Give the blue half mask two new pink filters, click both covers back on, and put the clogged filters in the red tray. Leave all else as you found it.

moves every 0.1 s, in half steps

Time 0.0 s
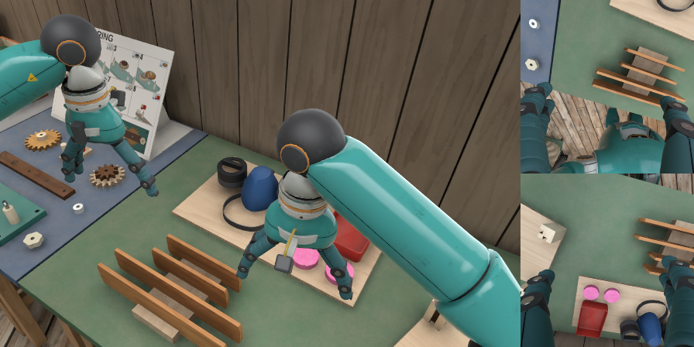C540 R513620335500600499404500529126t500425646i512574647m488574647e564597292 L438610377500600500596500471126t500575645i512426647m488426647e379588350

hold
R500496500 L500498500
R499486498e499488498 L499488498e499486496
R499472498e498472494 L499472498e500470492
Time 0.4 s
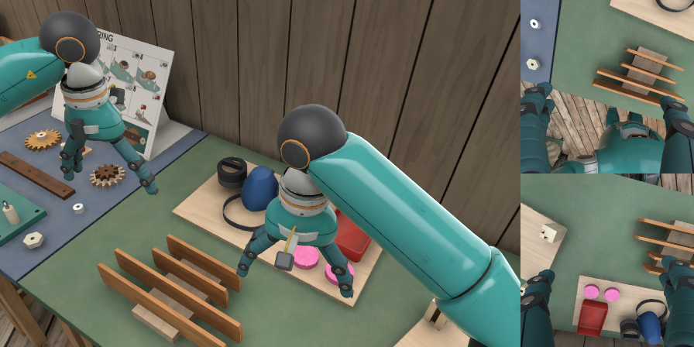C540 R513617334500600499404500529126t500425646i512574647m488574647e564596292 L438608376500600500596500471126t500575645i512426647m488426647e379587350

R499462498502500499500e496460493 L499458498502500499500e501458489
R499454498e494456493 L499452498e505456490
R500446500e491454496 L499446498e507454490
R500450500e493456496 L500450500e506456492
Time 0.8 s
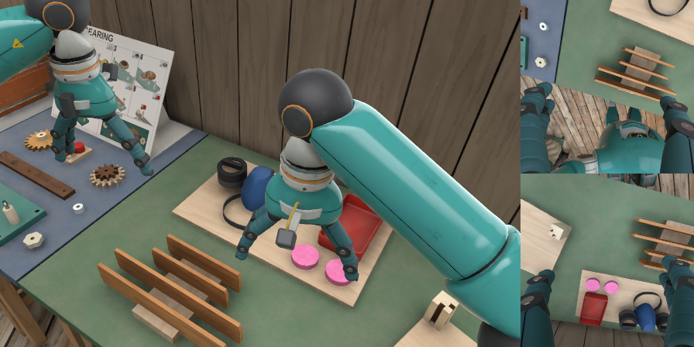C540 R512607334500600500404500529126t500425646i512574647m488574647e562587291 L438597376501600501596500471126t500575645i512426647m488426647e380577347

R500456500e494458495 L500456500e504458493
R500460500e496458495 L500460500e502458493
R499458498e496458495 L500458500e502458493
R499456498e496456493 L500456500e502456493
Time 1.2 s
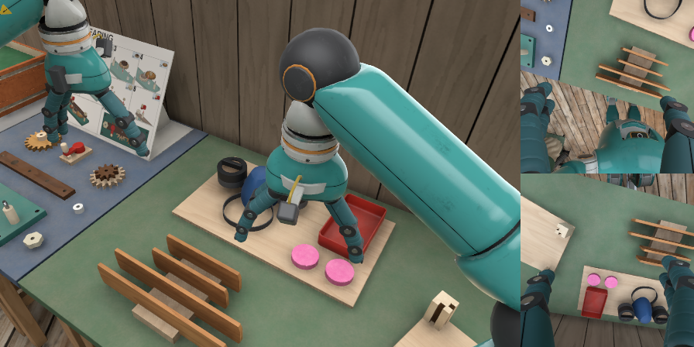C540 R512597334500600500404500529126t500425646i512574647m488574647e561577290 L438588376501600501596500471126t500575645i512426647m488426647e381568346

R500456500e496456493 L499456498e502456493
R500454500502500499500e494454493 L499454498502500499500e502456493
R500456500e496456493 L500456500e502458493
R499458498e496456493 L500458500e502458493
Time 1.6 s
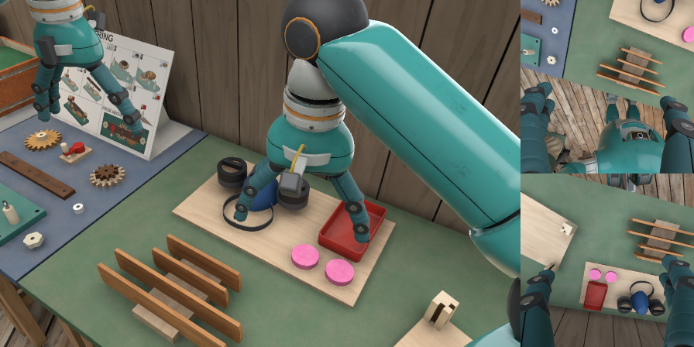C540 R512588334500600501404500529126t500425646i512574647m488574647e560568288 L438578376501600501596500471126t500575645i512426647m488426647e382559344

R500460500e496458495 L500460500e502458493
R500460500e494458495 L500460500e504458493
R501462502e494460495 L502464501e505462494
R501472502498500501500e497464497 L501474504498500501500e503464495
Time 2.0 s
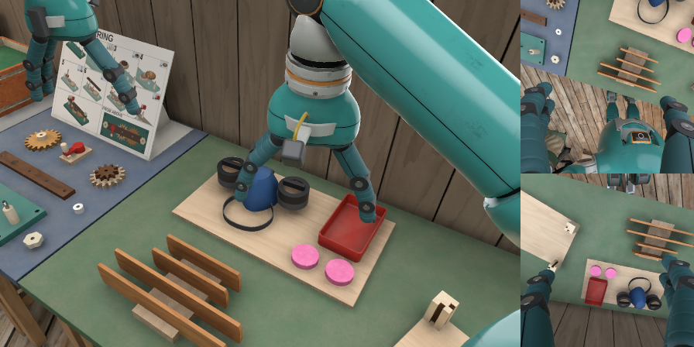C540 R512579334500600501404500529126t500425646i512574647m488574647e559559287 L438569376501600501596500471126t500575645i512426647m488426647e382550343

R501486504e499472496 L502488506e499470496
R502500506498500501500 L502502506498500501500
R501506504 L501506504
L501502502
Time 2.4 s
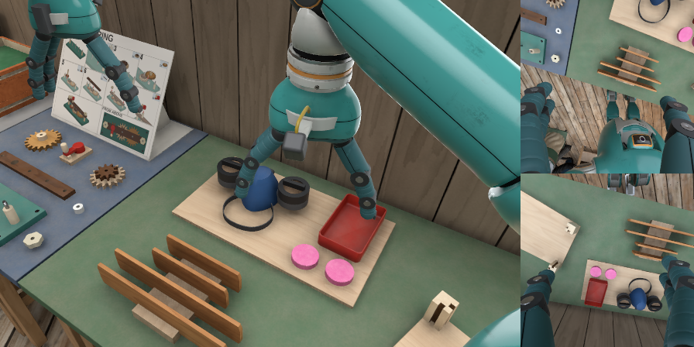C540 R513580335500600499404500529126t500425646i512574647m488574647e559556287 L438570377500600499596500471126t500575645i512426647m488426647e383547343

hold
hold
E500552
hold
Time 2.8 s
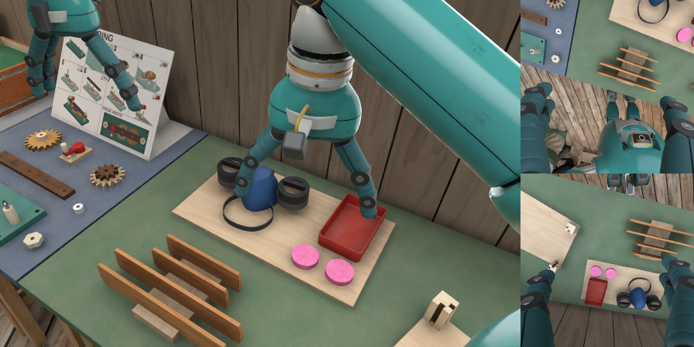C540 R512579334500600499404500529126t500425646i512574647m488574647e559556287 L438569377500600500596500471126t500575645i512426647m488426647e383546343

hold
hold
hold
hold
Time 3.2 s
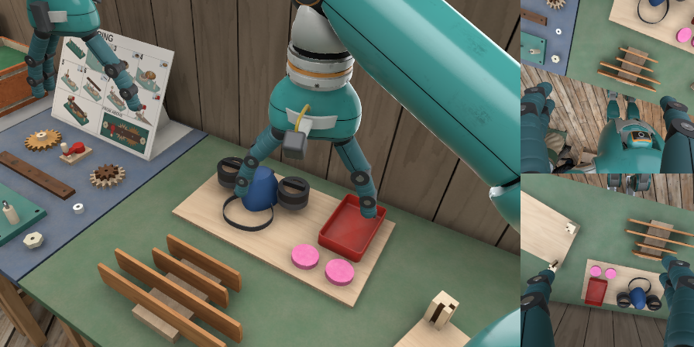C540 R512579334500600499404500529126t500425646i512574647m488574647e559556287 L438569377500600500596500471126t500575645i512426647m488426647e383546343

B501500498
B508502489
B519504472
B530505455
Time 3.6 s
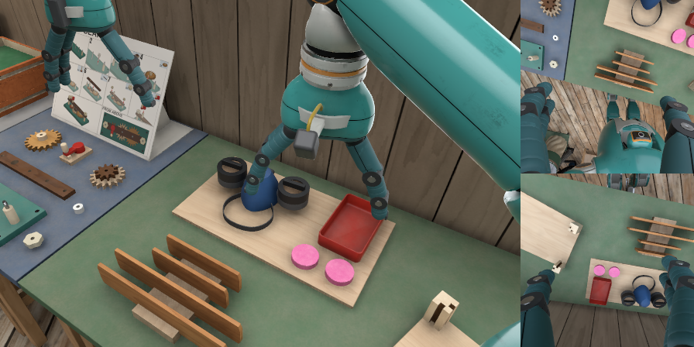C540 R517578335500600500406500534126t500425646i512574647m488574647e561555286 L445569381501600500594500465126t500575645i512426647m488426647e386546348

B539506443
R505502507 B543507437
B542507438
B537506446
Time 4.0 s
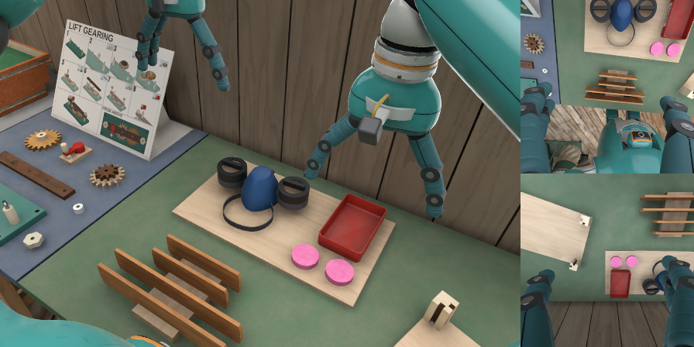C540 R535579339499600499414500551126t500425646i512574647m488574647e569556282 L473570398500600500586500449126t500575645i512426647m488426647e408546374

B528504459
B516502475
hold
hold
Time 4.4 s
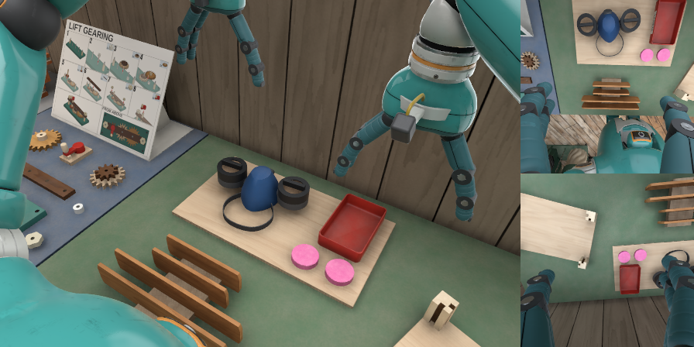C540 R542579339499600499417500556126t500425646i512574647m488574647e572556279 L484569401500600500583500444126t500575645i512426647m488426647e420546385

hold
hold
hold
hold
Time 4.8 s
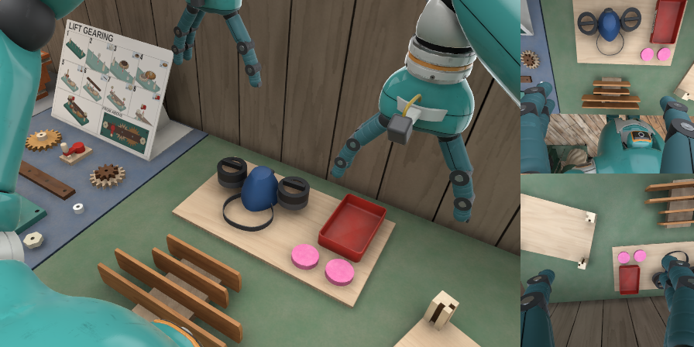C540 R541579339499600499417500556126t500425646i512574647m488574647e572556279 L483569401500600500583500444126t500575645i512426647m488426647e419546384

hold
hold
hold
hold
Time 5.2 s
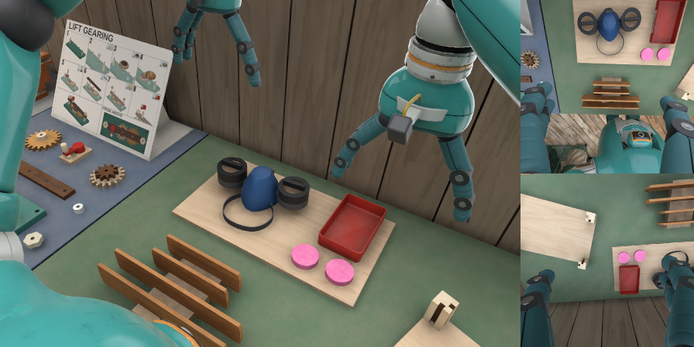C540 R541579339499600500417500556126t500425646i512574647m488574647e572555279 L483569401500600500583500444126t500575645i512426647m488426647e419546385

E493505
E471523
E442545
E421561
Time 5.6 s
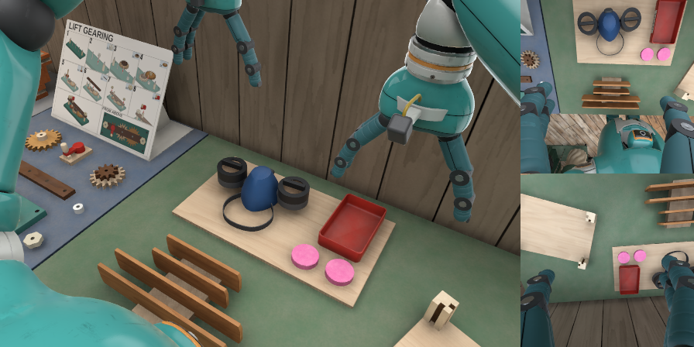C540 R541579339499600500417500556126t500425646i512574647m488574647e572555279 L483569401500600500583500444126t500575645i512426647m488426647e420546385

E422561
E445543
hold
hold
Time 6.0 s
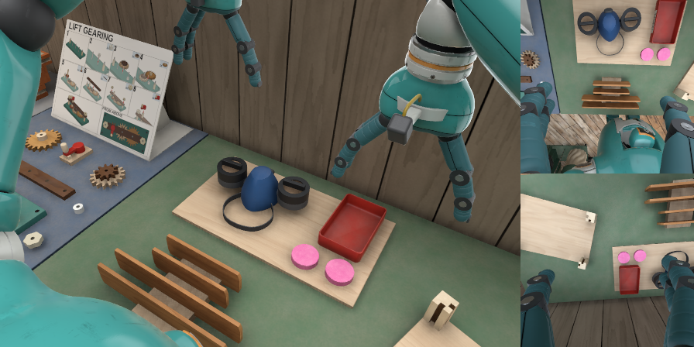C540 R541579339499600500417500556126t500425646i512574647m488574647e572555279 L483569401500600500583500444126t500575645i512426647m488426647e420546385

hold
hold
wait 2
R496516519504490501500t500503500i500497500m500497500e497496500 L510516507498488499500t500497500i500503500m500503500
R494532540512478501500t500512500i500489500m500489500e497494498 L519534511497474498500t500488500i500512500m500512500
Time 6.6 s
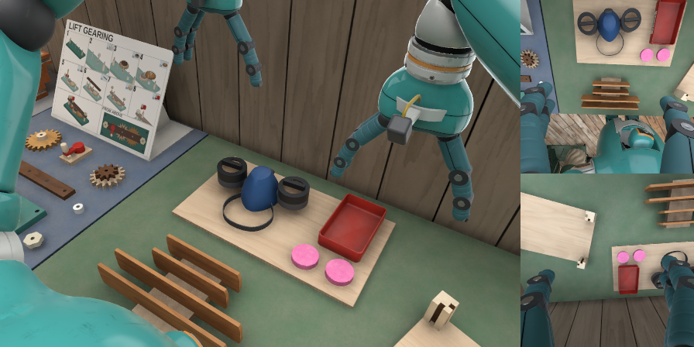C540 R541580340499600501416499554126t500426646i512573647m488573647e572555279 L483570401501600500585499447126t500574646i512427647m488427647e420547385

R495538550513474502500i500488500m500488500e497496500 L524544514496470499500t500488500i500512500m500512500
R496538548513474502500t500510499i500489499m500489499e503506507 L524540514498470499500t500490500i500511500m500511500
R494538547513474502500t500507499i500490499m500490499 L524540514498470499500t500493500i500511500m500511500
R492538546513476502500t500506500i500490500m500490500 L522540513497470498500t500494500i500511500m500511500
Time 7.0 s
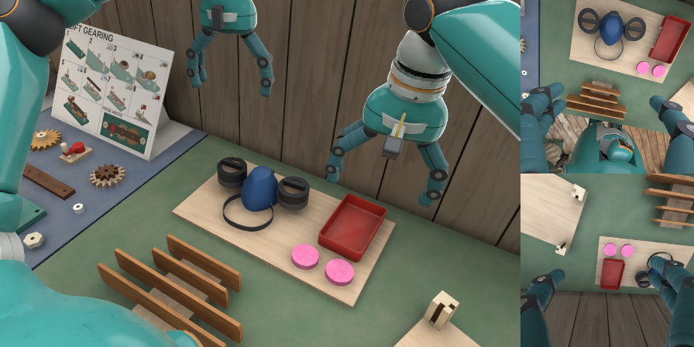C540 R540588351497599510407493536102t500439645i512558647m488558647e572556281 L489579404502600498594498467102t500561646i512441647m488441647e422549387

R494538547514476500500t500506500i500495500m500495500 L524542514497470498500t500494500i500511500m500511500
R494538547514474500500t500506500i500496500m500496500 L524540514497470498500t500494500i500511500m500511500
R494540547512474501500t500500501i500495500m500495500 L522540513497470498500t500493500i500511500m500511500
R494540547512476501500t500516501i500482500m500482500 L522540513497470498500t500492500i500511500m500511500
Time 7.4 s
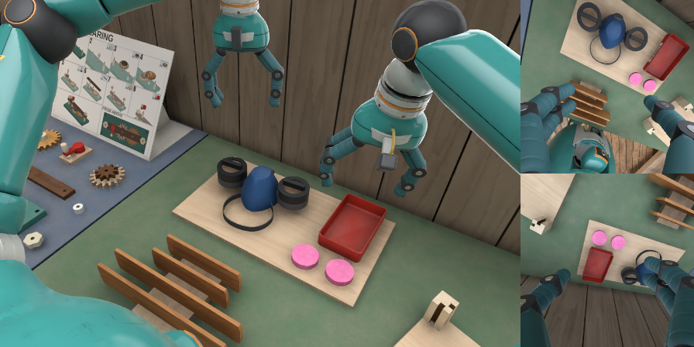C540 R538597361493598518402490517089t500445646i512551646m488551646e574562285 L494588407504600495599496489082t500554646i512455647m488455647e424553389

R493538549513476502500t500503500i500499500m500499500 L522540513497470498500t500491500i500512500m500512500
R494536547513474502500t500514499i500493500m500493500 L522540513497470498500t500491500i500512500m500512500
R494538547513474502500t500495499i500508500m500508500 L524540514497470498500t500491500i500512500m500512500
R494538547514476500500i500506500m500506500 L524540514498470499500t500492500i500512500m500512500
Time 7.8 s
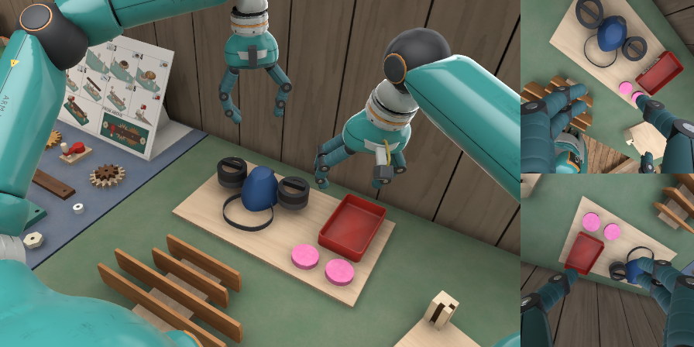C540 R536605372488596526401488497072t500455646i512544647m488544647e575568290 L499597410506600494599494512058t500543646i512468647m488468647e427556391

R494538547513476502500 L522542513498470499500t500489500i500513500m500513500
R494538547513474502500 L524540512497470498500t500488500i500512500m500512500
R494540547513474502500 L522540513497470498500t500488499i500506499m500506499
R494538547513476502500 L524540514497470498500t500487499i500504499m500504499
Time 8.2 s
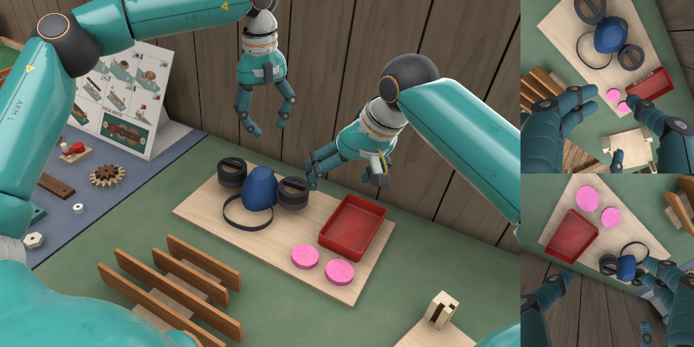C540 R535613382481593532403488477085t500448646i512550647m488550647e576575295 L504606413509599494594494534031t500530646i512482647m488482647e430560392

R494538547514476500500 L524542514497470498500t500493500
R495538550514476500500 L522540513497470498500t500490497i500510497m500510497e513512502
R494538547513476502500 L522540513497470498500t500497500i500501500m500501500e519510501
R494540547512474501500 L524540512497470498500t500495499i500502500m500502500
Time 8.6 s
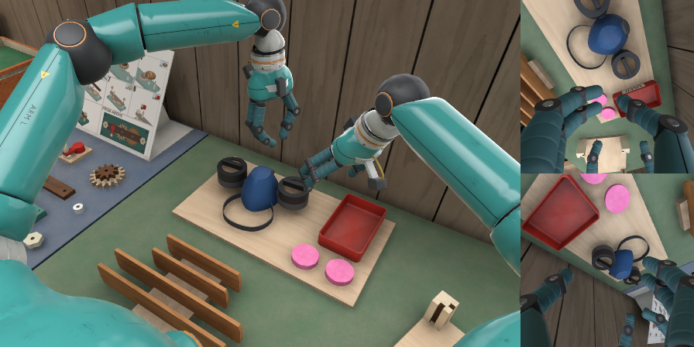C540 R533622392473589537409490459085t500448646i512550647m488550647e575583301 L509614416512599493584494555015t500519644i512487645m488487645e434563393

R496540548512474501500 L524540512498470499500t500483493i500511496m500511496
R495538550513476502500 L522540513498470499500t500499501i500497501m500497501
R494538547513476502500 L522540513497470498500t500495499i500503499m500503499
R494538547514474500500e482532529 L522540513497470498500t500508504i500492503m500492503
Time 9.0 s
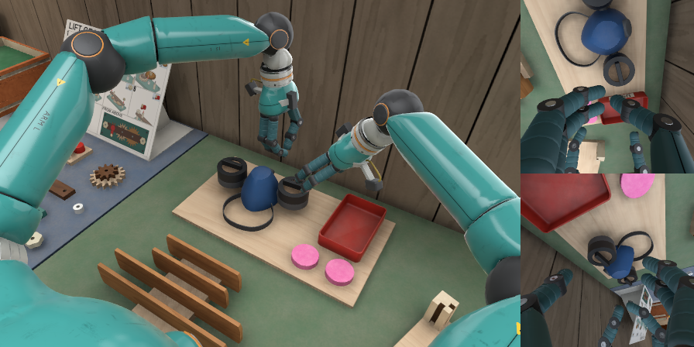C540 R532630403465585539419493442085t500448646i512550647m488550647e572591308 L514623419514599494569495572008t500513643i512489645m488489645e438567394

R494540547514474500500 L524540514497470498500
R495540545513476502500 L522540513497470498500
R495546538510480502500 L519544511496472499500t500502501
R497546529510484500500 L518544510497474498500
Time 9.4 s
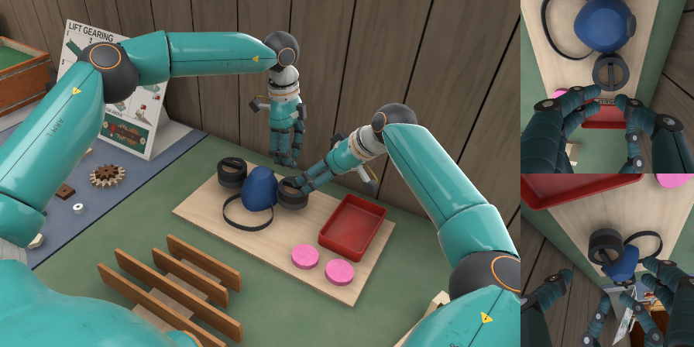C540 R531639412457581540430498428085t500448646i512550647m488550647e567599315 L519632422516599494551496586016t500518645i512484647m488484647e442572394

R497552518 L514550505498482499500
R499550509 L508552503
R500532503500500500500 L503534502
R500512500 L502512501
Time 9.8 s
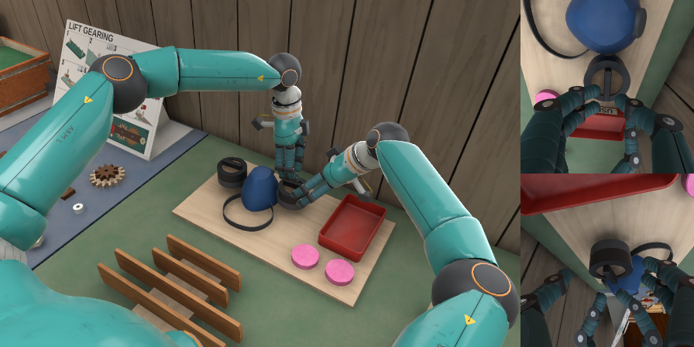C540 R530649415455580540433500426085t500448646i512550647m488550647e565605317 L521642423517598495544497590017t500518646i512484647m488484647e444576395

R500500500
hold
R497504500t500503500i500498500m500498500 L500502500
R484520509t500506500 L500514500500504500500
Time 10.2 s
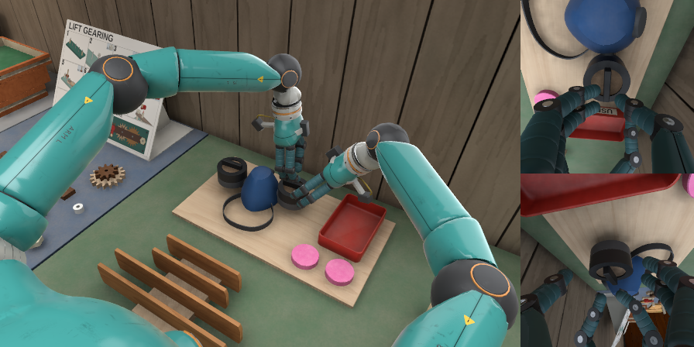C540 R530649415455580540433500426085t500449646i512550647m488550647e565606317 L521642423517598495544497590017t500518646i512484647m488484647e444576395

R471538517t500502500 L500524500500506500500
R469544520t500503500e478516521 L500528500
R473542521t500505500i500496500m500496500e476514520 L500526500
R479536520t500507500i500495500m500495500 L498520499
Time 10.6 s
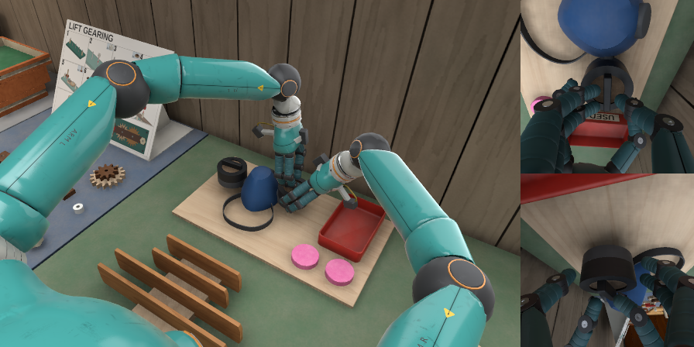C540 R524657419455580540433500426078t500453646i512548647m488548647e561609321 L521647423517598495547497588017t500518646i512484647m488484647e444579396

R484530516t500497500i500500499m500500499 L500512500
R489518509t500495500i500502500m500502500 L500508500
Rt500494500
hold
